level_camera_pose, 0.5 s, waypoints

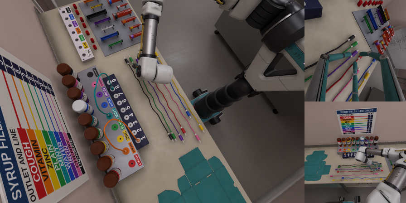R -23 740 440, -33 72 61, 59 -35 73, 32, tips 0 -22 200, 19 12 200, -20 11 200. Base. Camera 784, 6 96 26, 100 -7 0
R494685360467572561559465573032t500500500i500500500m500500500 B500500500

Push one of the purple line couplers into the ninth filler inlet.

R491692365467572562560465572032m501500500
